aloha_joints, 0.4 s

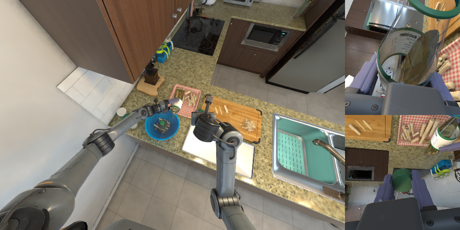R joints 20 -5 -18 116 -67 -101 -110, 527 -49 1291, 69 3 -72, -17 98 -12, 31. L joints 39 22 -55 44 -14 42 -53, 671 104 1101, 57 -82 -5, -7 0 -100, 70. Torso joints 780. Base. Head 15 63. Camera 221 16 1813, 44 12 -89, 26 -97 0
[0.674, 0.387, -0.963, 0.763, -0.242, 0.740, -0.924, 0.75, 0.352, -0.086, -0.322, 2.026, -1.173, -1.759, -1.920, 0.33, 0.780, 0.000, 0.000, 0.000, 0.261, 1.099]

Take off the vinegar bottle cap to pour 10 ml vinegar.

[0.671, 0.390, -0.960, 0.772, -0.219, 0.757, -0.948, 0.70, 0.353, -0.086, -0.323, 2.025, -1.173, -1.759, -1.919, 0.00, 0.780, 0.000, 0.000, 0.000, 0.260, 1.099]
